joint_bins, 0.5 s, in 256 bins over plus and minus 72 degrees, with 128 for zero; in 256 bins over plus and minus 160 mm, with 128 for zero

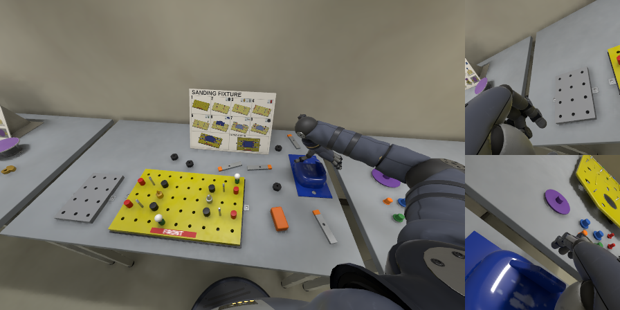R joints 60 62 -68 96 51 -113 135, 477 -467 84, 1 0 -100, -30 -95 -1, 96, tips 15 -33 109, 21 127 110, 4 127 111, -13 128 107, -29 120 89. L joints 85 111 -64 125 91 -72 21, 361 469 302, 0 0 -100, -100 -9 0, 20, tips 15 -23 124, 15 -71 125, 6 -43 74, -10 -40 66, -21 -39 60. Torso joints 737. Base. Head -14 46. Camera 128 -19 599, 67 -16 -72, -24 -97 0

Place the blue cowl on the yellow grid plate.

120 124 126 121 123 138 131 255 128 132 131 128 125 130 128 126 129 128 124 131 128 125 132 128 128 128 128 128 128 128 52 128 128 128 128 128 128 128 128 128 128 128 128 128 128 128 128 128 128 128 128 128
